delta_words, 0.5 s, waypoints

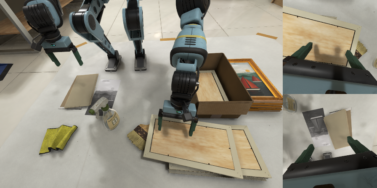R -385 341 520, 0 100 0, -100 0 6, 110. L 95 490 222, -8 93 -35, -97 0 23, 110. Camera 604, -6 76 65, 100 8 0

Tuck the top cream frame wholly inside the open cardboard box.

R right 0 tipaway 0 L left 12 down 33 near 12 tipaway 0
